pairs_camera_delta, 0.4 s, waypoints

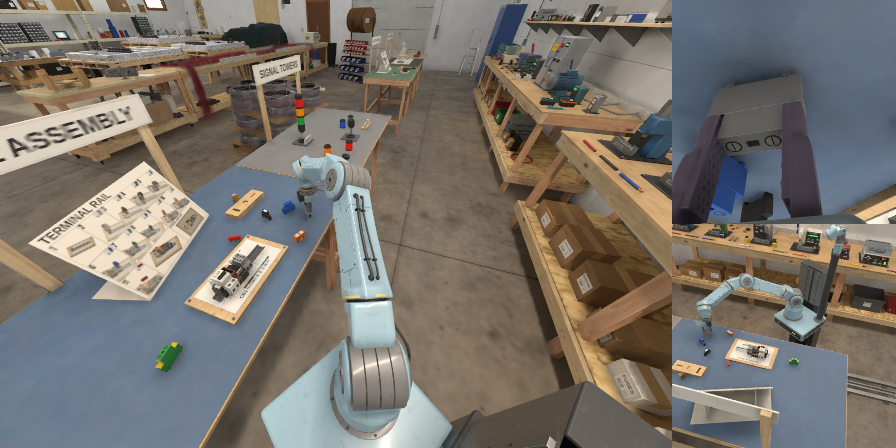R -116 -65 978, -1 74 67, 41 61 -67, 36. Base. Camera 1522, 0 -74 -67

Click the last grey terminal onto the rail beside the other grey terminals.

position x=+0 y=-2 z=-2 grip=-35 | base forward=+0 left=+0 turn_left=+0.0
